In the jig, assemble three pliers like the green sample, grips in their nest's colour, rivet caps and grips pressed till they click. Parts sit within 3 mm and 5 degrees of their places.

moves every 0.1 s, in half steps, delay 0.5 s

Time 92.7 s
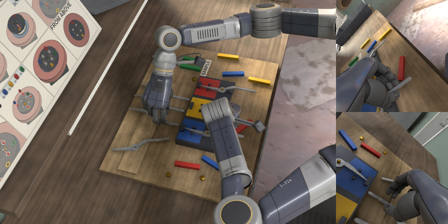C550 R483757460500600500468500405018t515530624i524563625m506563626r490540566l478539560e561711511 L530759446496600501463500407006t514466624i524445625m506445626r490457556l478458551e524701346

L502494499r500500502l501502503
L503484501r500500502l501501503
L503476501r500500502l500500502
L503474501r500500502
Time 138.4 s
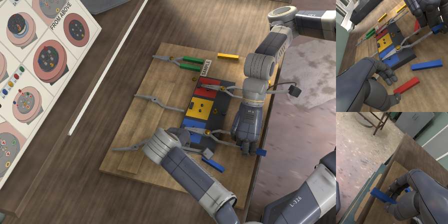C550 R544758431501600499469499405009t515534624i523558626m506558626r490542556l478542551e579727525 L495757423500600500477500403023t515472624i524434625m506434625r490460566l479461559e531708336

R493498504
R481498508
R468500512
R458500515e493490499
R456498516e490486498
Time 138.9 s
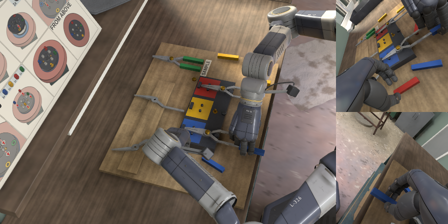C550 R543758431501600499469500405009t515534624i523558626m506558626r490542556l478542551e579727525 L495757423500600500477500403023t515472624i524434625m506434625r490460566l479461559e531708336

R461498516
R470500511500498500500
R480500508
R491498505
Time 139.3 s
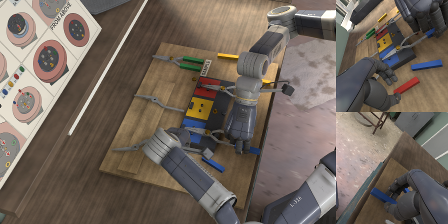C550 R540758432501600499469500405009t515534624i523558626m506558626r490542556l478542551e578726525 L495757423500600500477500403023t515472624i524434625m506434625r490460566l479461559e531708336

hold
hold
hold
hold
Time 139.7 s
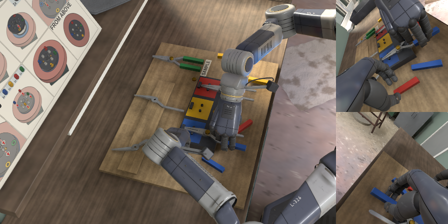C550 R529758436501600499470500405009t515534624i523558626m506558626r490542556l478542551e576724524 L495757423500600500477500403023t515472624i524434625m506434625r490460566l479461559e531708336

Rt500507498i500496499m500497499
Rt500499500i500499500m500499500
Rt500499500i500502500m500501500
Rt500498500i499503500m500503500
Rt500497500i500504500m500504500
Rt500497500i500504500m500504500
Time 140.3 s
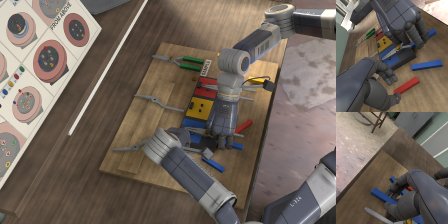C550 R528758436501600499470500405009t515534624i523558626m506558626r490542556l478542551e576724524 L495757423500600500477500403023t515472624i524434625m506434625r490460566l479461559e531708336

Rt500498500i500504500m500504500r500499502l500499502
Rr500497503l500498504
Ri500501499r500498506l500499503
Rr500499504l501498503
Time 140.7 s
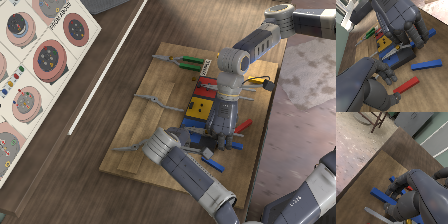C550 R528758436501600499470500405014t515531624i523561626m506560626r490542556l478542551e576724524 L495757423500600500477500403023t515472624i524434625m506434625r490460566l479461559e531708336

Rm500500499r500500503l501498503
Rr500500502
Rr500500502l500500502
Rr500500502
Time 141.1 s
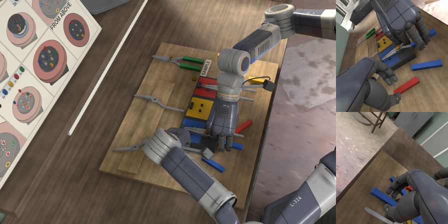C550 R528758436501600499470500405021t515529624i523565626m506564626r490540559l478540554e576724524 L495757423500600500477500403023t515472624i524434625m506434625r490460566l479461559e531708336

Rr500500502l500501501
R502494499l500500501 L501504502
R502484499r500500502l500500501 L502514504498498501500
R502476499 L504522503
R502470499 L503524501
R502474499 L503522501
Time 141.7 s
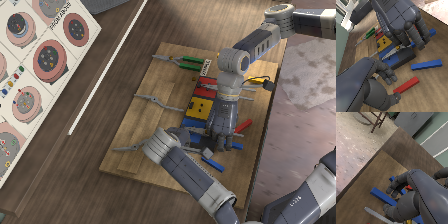C550 R528758436501600499470500405021t515529624i523565625m506564625r490540564l479538558e576724524 L495757423500600500477500403023t515472624i524434625m506434625r490460566l479461559e531708336

L503514501
L502506499
hold
hold
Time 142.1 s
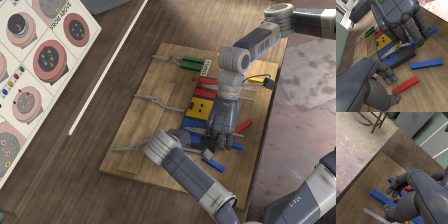C550 R528756436501600500470500405021t515529624i523565625m506564625r490540566l478539559e575722524 L495760423500600500478500403023t515472624i524434625m506434625r490460566l479461559e531709337

hold
Lt500495500i500504500m500505500
hold
Lt500495500i500504500m500505500
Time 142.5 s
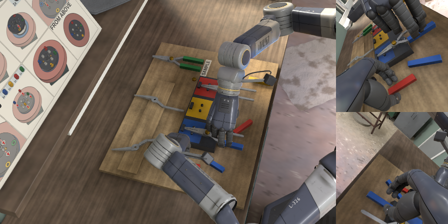C550 R528752436501600499470500405021t515529624i523565625m506564625r490540566l478539559e574721524 L495763423500600500478500403023t515472624i524434625m506434625r490460566l479461559e531712337

Lt500496500i500504500m500505500
Lt500496500i500504500m500505500
Lt500501500i500505500m500501500
Lt500497499i499501500m500502499
L503500501t500491497i499502499m500504498r500500499l500500499
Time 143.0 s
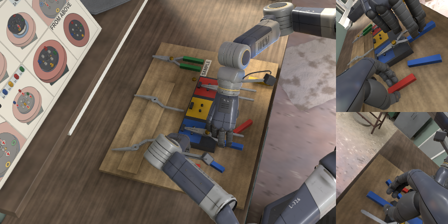C550 R528752436501600499470500405021t515529624i523565625m506564625r490540566l478539559e574721524 L495763423500600500478500403015t515468624i524438625m506438625r490460566l479461559e531712337

Lt501485495i499503498m499507497r500500497l500500497
Lt501484495i499506498l501500497
R505484504500504500500 L503492501t501486496m499508497r500500497
R508456511500510500500e498476513 L503482501r500500497l501499498e496486500
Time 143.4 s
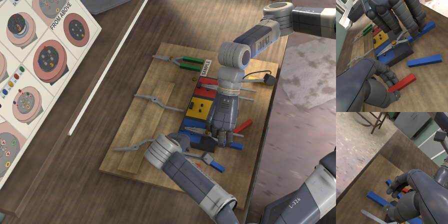C550 R528752436501600499470500405021t515529624i523565625m506564625r490540566l478539559e574721524 L495763423500600500478500403012t515468625i524441626m506441626r490460566l479461559e531712337

R516446530500518500500e513472529 L503464501l501499498e493478499
R528458558500530500500e540486547 L503446501r500500497l500500498e493472499
R537476580500538500500e568502557 L519444515r500500497l500500498e490472503
R541492591500544500500e587510558 L546454539e488478511
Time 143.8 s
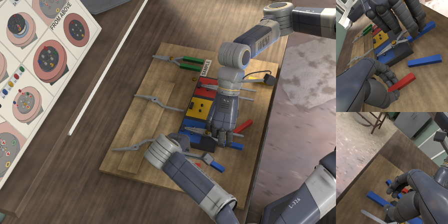C550 R528752436501600499470500405021t515529624i523565625m506564625r490540566l478539559e574721524 L495763423500600500478500403009t515465624i524440625m506441626r490460563l479461557e531712337

R543500595502548499500 L566470560500502500500r500499497l500499498e483482520
R545502594502548499500 L575488569e482490525
R544504592502548499500 L580496571500502500500e479494534
R541504591502548499500 L580498571502502499500r500499499l500499499e478494539
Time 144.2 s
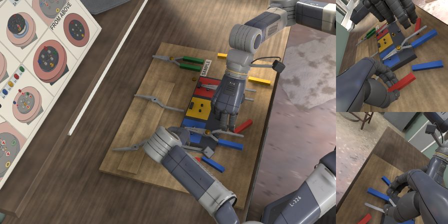C550 R531743443501600499457500410021t515529624i523565625m506564625r490540566l478539559e578717530 L495756423500600500478500403009t515465624i524441625m506442626r490460561l479460555e530707336

R541502591502548499500 L580500571502504499500e475492547
R544502592502548499500 L580500571e473490557
R544502592503548501500 L581498573r499499499e474488561
R542504593503548501500 L581498573500502500500e474486570
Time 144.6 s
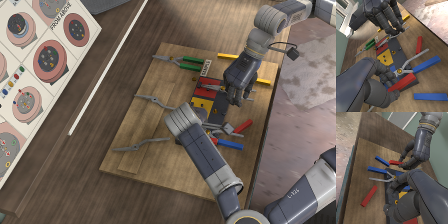C550 R541743465501600499425500434021t515529624i523565625m506564625r490540566l478539559e599720542 L509749437500600499477499403009t515465624i524441625m506442626r490459557l479459552e527703339

R541504591500548500500 L580500571e477490577
R541502591500548500500 L579500569502502499500e483490584
R543502590502546499500 L581498568e488486588
R542502589502546499500 L580498571503502501500e493488594
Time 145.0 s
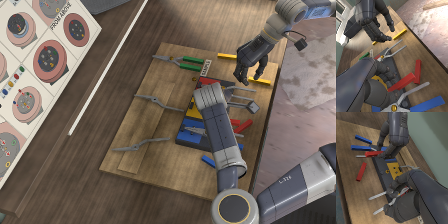C550 R550743486500600499406500465021t515529624i523565625m506564625r490540566l478539559e623723545 L527750453500600500475500403009t515465624i524441625m506442626r490458556l478458551e522701349

R537500580502542499500 L576508566e500494595
R531502563502534499500 L566524556500502500500
R519500540502522499500 L546534539
L524540519
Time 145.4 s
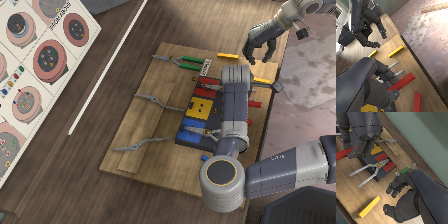C550 R558744504500600499400500497021t515529624i523565625m506564625r490540566l478539559e646726540 L542750467500600499473499404009t515465624i524441625m506442626r490458556l478458551e517698367

R502498499 L508532503
L503514496
L501502497
hold
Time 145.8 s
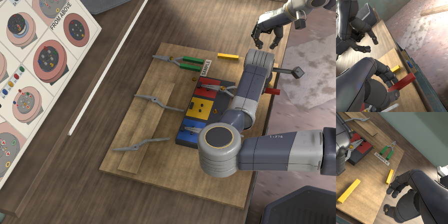C550 R567745523500600500405500530021t515529624i523565625m506564625r490540566l478539559e659728533 L560753483500600499471499404009t515465624i524441625m506442626r490458556l478458551e517697386

hold
hold
hold
R500498496 L500498496
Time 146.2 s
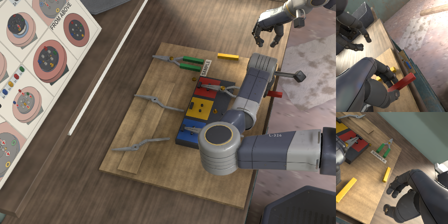C550 R567745524500600500405500532021t515529624i523565625m506564625r490540566l478539559e660728532 L561758484500600500472500404009t515465624i524441625m506442626r490458556l478458551e518700390

hold
R500498496
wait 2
L499500498501506502500
L497500499502510504500t500487496i499507497r500499500
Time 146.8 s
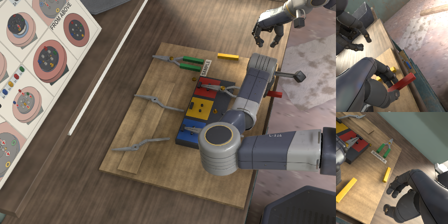C550 R567745523500600500405500531021t515529624i523565625m506564625r490540566l478539559e660728532 L561758484500600500472500404009t515465624i524441625m506442626r490458556l478458551e518701390

L495500498
L493498499501502502500
L494498501
L494498501
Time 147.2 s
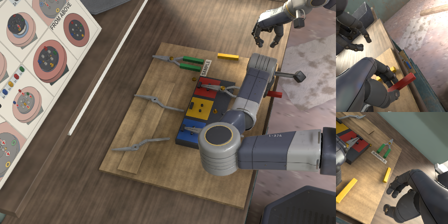C550 R567745523500600500405500531021t515529624i523565625m506564625r490540566l478539559e660728533 L561758484500600500471500404009t515465624i524441625m506442626r490458556l478458551e518701390

L496500500
L495500498
hold
hold
